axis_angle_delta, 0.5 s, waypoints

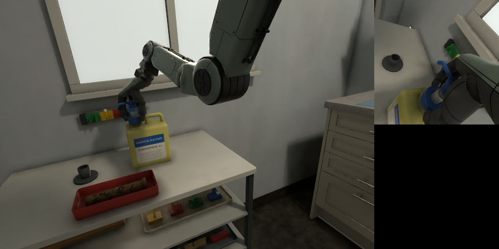R 694 -23 211, 0 0 -100, 91 42 0, 53, tips 20 20 149, 31 92 150, 8 92 150, -13 48 79. Camera 2 300 414, 71 -62 -33, -68 -73 -8

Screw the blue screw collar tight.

position: 0.1 0.1 0.0; rotation: -0.03 0.01 -1.00 14.6; gripper: 3.2; thumb: 0.1 1.9 -0.3; index: -0.1 -1.2 -0.2; middle: 0.0 -1.0 -0.2; ring: 0.0 0.0 -0.3
